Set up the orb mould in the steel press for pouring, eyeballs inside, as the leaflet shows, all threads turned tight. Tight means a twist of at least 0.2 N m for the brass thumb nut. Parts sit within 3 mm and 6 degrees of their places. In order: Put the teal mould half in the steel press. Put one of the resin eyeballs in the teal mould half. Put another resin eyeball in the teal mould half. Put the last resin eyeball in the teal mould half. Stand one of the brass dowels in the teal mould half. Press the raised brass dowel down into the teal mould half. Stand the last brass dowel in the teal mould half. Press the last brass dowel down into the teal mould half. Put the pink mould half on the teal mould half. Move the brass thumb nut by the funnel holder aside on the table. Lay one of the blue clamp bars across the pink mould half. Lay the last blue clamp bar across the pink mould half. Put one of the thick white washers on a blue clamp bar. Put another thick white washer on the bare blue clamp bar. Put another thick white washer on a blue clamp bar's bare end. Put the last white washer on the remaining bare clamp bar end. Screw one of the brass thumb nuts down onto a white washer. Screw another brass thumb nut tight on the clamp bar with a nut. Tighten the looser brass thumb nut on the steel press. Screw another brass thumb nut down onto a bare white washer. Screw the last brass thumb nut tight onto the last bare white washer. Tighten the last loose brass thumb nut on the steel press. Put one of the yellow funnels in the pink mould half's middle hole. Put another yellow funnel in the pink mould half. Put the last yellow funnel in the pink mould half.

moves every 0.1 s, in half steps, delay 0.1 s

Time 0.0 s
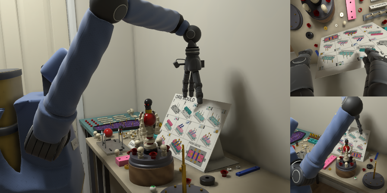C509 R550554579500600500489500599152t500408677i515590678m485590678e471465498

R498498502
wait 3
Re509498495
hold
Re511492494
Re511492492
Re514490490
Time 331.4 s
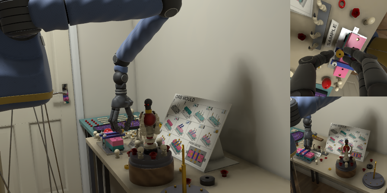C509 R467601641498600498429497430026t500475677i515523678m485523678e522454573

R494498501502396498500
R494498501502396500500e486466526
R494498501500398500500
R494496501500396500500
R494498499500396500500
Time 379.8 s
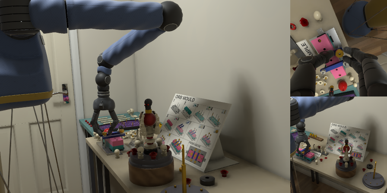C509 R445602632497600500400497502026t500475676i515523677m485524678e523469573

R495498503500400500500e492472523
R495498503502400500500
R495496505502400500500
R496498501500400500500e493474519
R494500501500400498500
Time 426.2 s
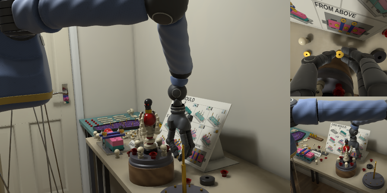C509 R530609558501600500563500422014t500481676i515517678m485519678e513469465

R464464600500466500500e536482580
R458466601500466500500
R455468598500466500500
R449470597500464502500
R445470595500466500500e526486595
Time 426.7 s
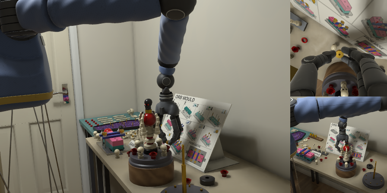C509 R520601584501600500584499446014t500481676i515517678m485519678e522465487

R443470594500466500500
R441470592500466500500
R435472591500464500500
R434474587500466500500
R430476586500466500500e507488600
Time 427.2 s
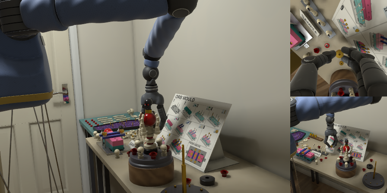C509 R505594609501600499597498475014t500481676i515517678m485519678e528461514

R426478586500466500500e504470608
R423482581500466500500e500470605
R421482579502466500500e495480600
R415492576502464500500e491498600
R414494572500464500500e486508601
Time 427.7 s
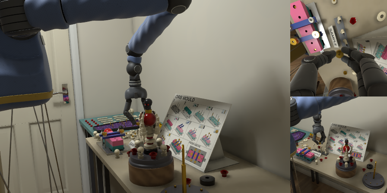C509 R485590630502600500600498507014t500481676i515517678m485519678e528455544

R415500568500466500500e485510597
R418506562502468500500
R430512550502474500500
R442518538500480500500
R464518523500488500500
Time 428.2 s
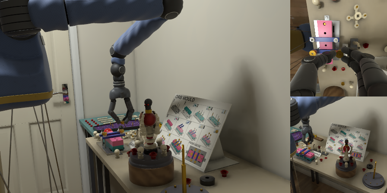C509 R464592647502600500593498536014t500481676i515517678m485519678e523458573

R480516511502492500500
R493508503
hold
hold
R496498501
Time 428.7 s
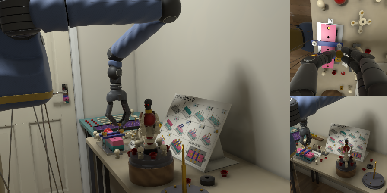C509 R462595648502600501592498539014t500481676i515517678m485519678e522460575

hold
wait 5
R498498500
hold
hold
hold
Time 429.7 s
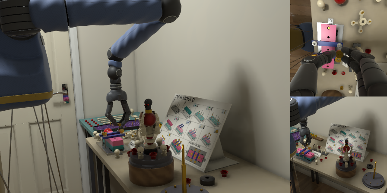C509 R462595648502600501592498539014t500481676i515517678m485519678e522460575

R495500509498500498500
R491502517
R489508521
R492512515
R495512509
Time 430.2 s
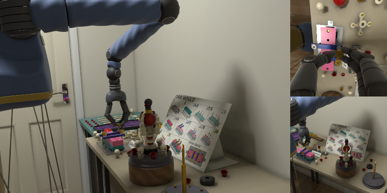C509 R461596651503600501592497539014t500481676i515517678m485519678e521461579

R495508503
hold
hold
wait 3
R498498502
R498498502498500500500
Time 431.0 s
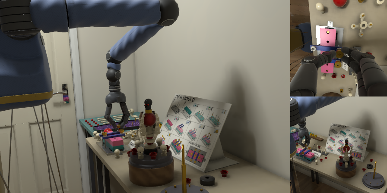C509 R460598652503600501592497539014t500481676i515517678m485519678e521463580

R498500502
R498502502
R496504501
R498504502
R498504500
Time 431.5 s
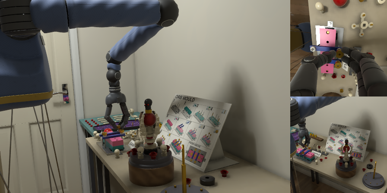C509 R460599652503600500592498539014t500481676i515517678m485519678e520464581

R498504500
R498506500
R498506502t500509497m500491497
R498504502t500507498i500494498m500493498
R498502500t500508497
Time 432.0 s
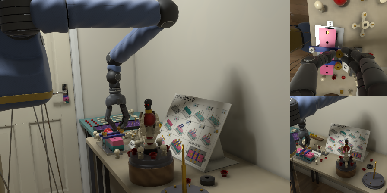C509 R460601652503600500592498539014t500481676i515517678m485518678e520465581

Rt500509496i500493497m500492497
R498502500t500511496i500492497m500491497
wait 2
R498502500500524500500
R498502500502550500500
R498502502502572500500
R498502502500588500500
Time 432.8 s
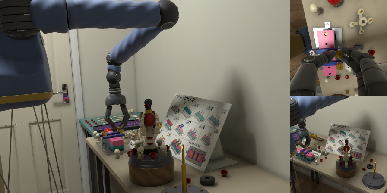C509 R460601652503600501599497517013t500481676i515516677m485517678e521468579

R497500504498598500500e503528492
R497502504498602500500
R499502504498602500500
R500500502500602500500
R500502502500602500500e502528488
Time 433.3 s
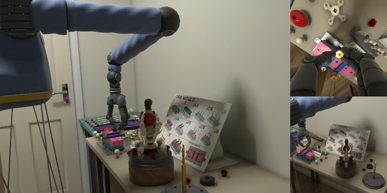C509 R460601653502600498580497440013t500481676i515516677m485517678e521474578

R500502502498602500500
R500500502498602500500
R500500502498602500500
R500500500500602500500
R502502500500602500500
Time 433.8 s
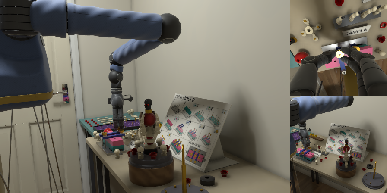C509 R461601653500600497500497400013t500481676i515516677m485517678e522482575

R500502500498604500500
R500500500498602500500e500524486
R500500500498602500500e502508488
R500500500500596500500e503484494
R498500498500594500500
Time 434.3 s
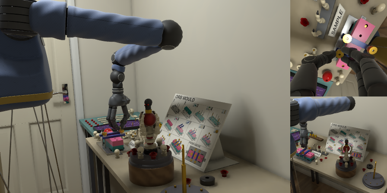C509 R462601653498600498420497440013t500482676i515517677m485517678e522487570

R498500498498596500500e502514484
R498502498498596500500
R498502498500596500500
R498500500500594500500e500520484
R496500499498594500500e504478501
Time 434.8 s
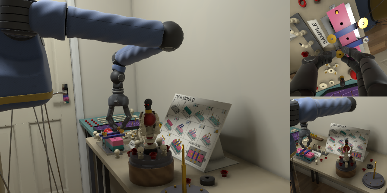C509 R462601652497600501405497530013t500482676i515517678m485518678e523491566

R496500499498594500500e504478501
R496500499500596500500
R496500499500596500500i500490497
R496500499500592500500e498508498
R496502501498590500500e500476514
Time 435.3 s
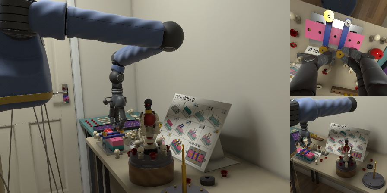C509 R461601651499600503453497588013t500482676i515517678m485518678e523490566

R496500501498590500500e500480510
R496500501498594500500
R496502501500594500500e498516498
R498500502500580500500e501486506
R498500502500560500500t500508497i500493497m500493497e501450520
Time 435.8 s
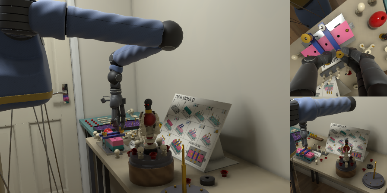C509 R460601651501600502534497594013t500482676i515516678m485517678e523489568

R498502502498536500500t500503499i500497499m500497499e501450520
R498500502498518500500t500499500i500501500m500501500e500464514
R498500500500506500500t500498500i500502500m500502500
Rt500497500i500504500m500503500
R498500500t500496500i500504500m500505500
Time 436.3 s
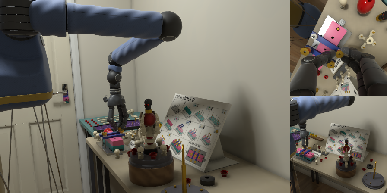C509 R460601652502600502561497579016t500480677i515518678m485518678e523479573

Rt500496500i500505500m500505500
Ri500505500m500503500
Ri500503500
Ri500501500
R495498503
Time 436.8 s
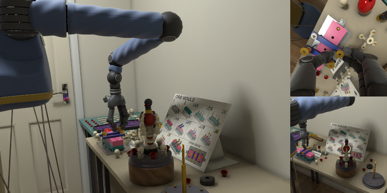C509 R460601652501600502561497579026t500475677i515524678m485523678e523479572

hold
R498498502
hold
hold
R498498500500478500500
R498498500500450500500e503486496
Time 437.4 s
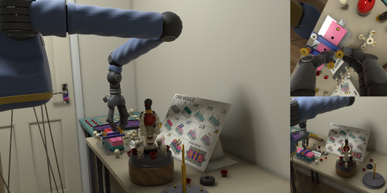C509 R460601652501600502561497579026t500475677i515524678m485523678e523479573

R500496500500426500500
R500494500500410500500e502468500
R500494500500404500500
R502496502502404500500
R502500502502406500500
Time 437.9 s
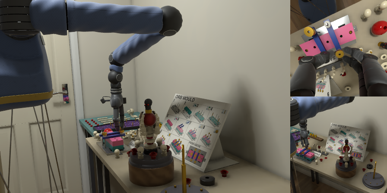C509 R461601652500600502498498600026t500475677i515524678m485523678e523473574

R502498500500404498500e499470508
R500498502500400498500
R499498504500400500500e496466514
R499498504500402500500
R497498504500402500500e496468514
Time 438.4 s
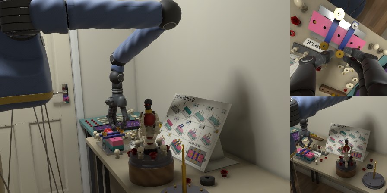C509 R462601652498600501421498561026t500475677i515524678m485523678e522466576

R497498504500400500500
R497496506500400500500e490464523
R497498504502400500500
R497498504502398500500e486464526
R496498501500398500500
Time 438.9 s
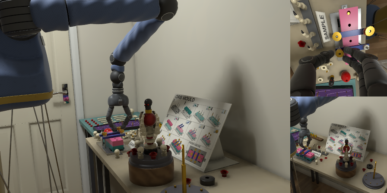C509 R462601653498600499403498475026t500475677i515524678m485523678e519457582

R495496505500396500500
R495498503500398500500e484466528
R493498503502396500500
R494498501502398500500e479464529
R494498501500398500500
